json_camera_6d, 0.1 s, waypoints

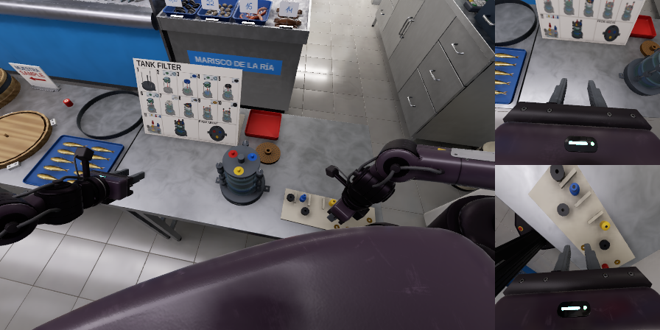R 270 151 632, -3 52 85, 75 -55 36, 27. L -336 27 601, 14 -22 96, 98 16 -10, 40. Base. Head -17 58. Camera 713, 0 -52 -85
{"right": {"position": [0.270, 0.151, 0.632], "rotation": [-0.658, -0.656, 0.371, 0.752, -0.550, 0.363], "gripper": 0.027}, "left": {"position": [-0.336, 0.027, 0.601], "rotation": [0.131, -0.961, -0.242, 0.982, 0.159, -0.102], "gripper": 0.040}, "base": [0.000, 0.000, 0.000], "head": [-0.295, 1.018]}

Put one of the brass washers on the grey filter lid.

{"right": {"position": [0.305, 0.195, 0.671], "rotation": [-0.600, -0.682, 0.419, 0.800, -0.512, 0.311], "gripper": 0.027}, "left": {"position": [-0.336, 0.027, 0.601], "rotation": [0.131, -0.963, -0.237, 0.983, 0.157, -0.094], "gripper": 0.040}, "base": [0.000, 0.000, 0.001], "head": [-0.289, 1.018]}
